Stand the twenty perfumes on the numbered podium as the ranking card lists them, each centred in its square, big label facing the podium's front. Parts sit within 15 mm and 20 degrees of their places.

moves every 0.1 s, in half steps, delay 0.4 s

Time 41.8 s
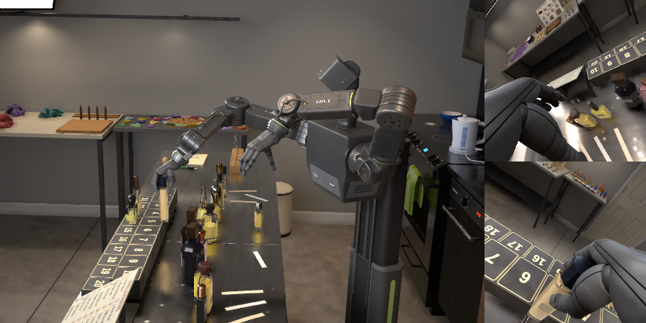C516 R429668749498598480400499504022t513524604i518558605m503559605r489552602l477554592e494611821 L509621664500600500593500536081t513510603i518411604m503411605r489410602l476412586e597569635

R419546520m500491497
R451562512t502523491
R478564506i500485496
R494556504t502522492m501491497
R502542502t502523492
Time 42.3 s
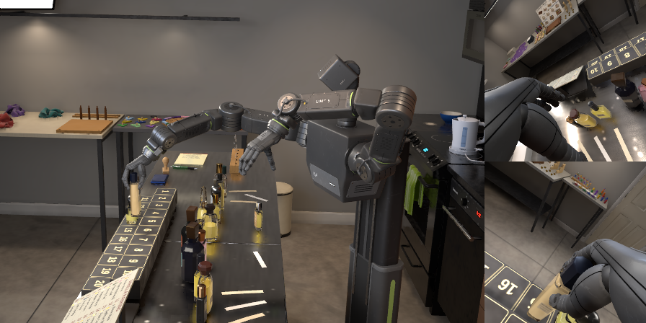C516 R403668756498598480400498500022t513524604i517559605m503559605r489552602l477554592e489614810 L509621664500600500593500536081t513510603i518411604m503411605r489410602l476412586e598569635

R504530500t501518495i499488497m500493498
R504518500t500506498i500496499m500498499
Rt500500499i500501500m499501500r500501500l500501500
Rt500499500i500502500m500501500r500502500l500502500
Rt500499500i500502500m500502500r500503500l500503500
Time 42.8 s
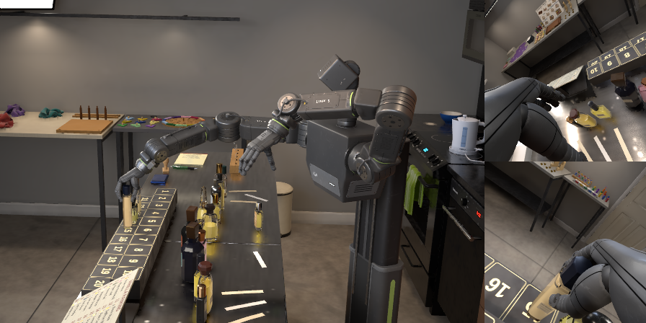C516 R398680757497598480400497500022t513523604i518558605m504559605r489552602l477554592e487622803 L509621664500600500593500536081t513510603i518411604m503411605r489410602l476412586e598569635

Rt500498500i500502500m500502500r500503500l500503500
Rt500494500i500505500m500505500r500507500l500507500
Rt500492500i500505500m500505500r500510500l500510500
Rt500494500i500502500m500503500
hold
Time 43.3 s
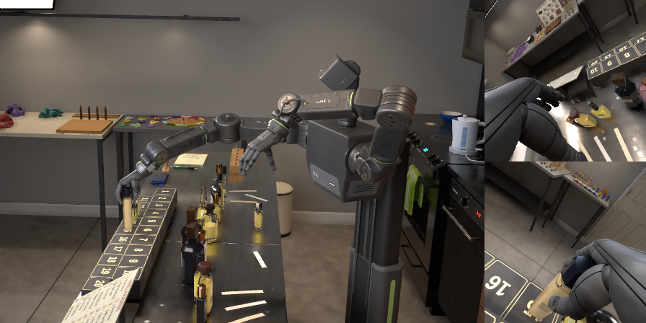C516 R398681757497598480400497500027t513521604i518561606m503561605r489555602l477557592e487623803 L509621664500600500593500536081t513510603i518411604m503411605r489410602l476412586e597569635

Rm500499500
hold
R504498502
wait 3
R504472500t500495501i500505500m500506500r500506500l500506500
R504442500t500489501i500511500m500511500r500511500l500510499
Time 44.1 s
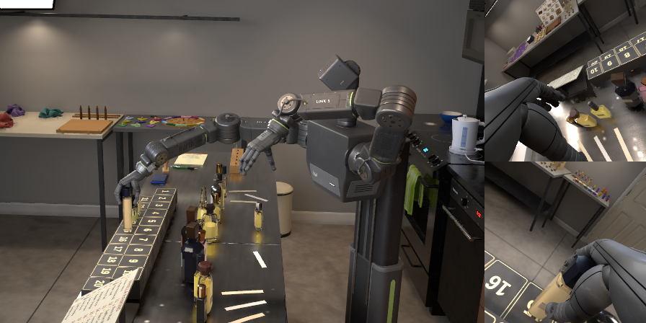C516 R398682757497598480400497500039t513513604i518565606m503565606r489565602l477567592e487623803 L509621664500600500593500536081t513510603i518411604m503411605r489410602l476412586e597569635

R504408500t500487500i500513500m500513500r500513500l500511498e502456504
R508390499r500509500e506446506
R524388498502498500500l500504499
R548402496504496500500
R578444496508492501500
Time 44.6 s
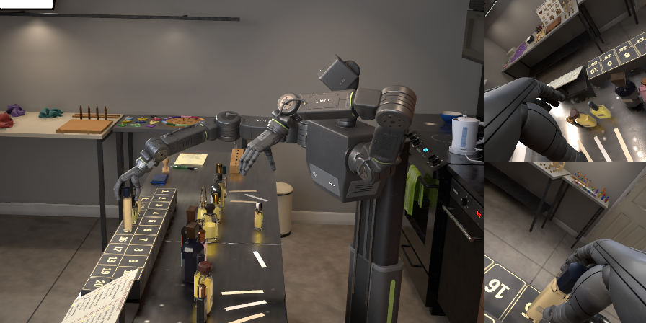C516 R398676757497598480400497501054t512506605i518573606m503573606r489573602l476575591e487622804 L509621664500600500593500536081t513510603i518411604m503411605r489410602l476412586e597569635

R604488494512488501500
R620522493516486501500
R624534492516484499500e529486558
R626538492516484499500e526492550
R626538490516484499500
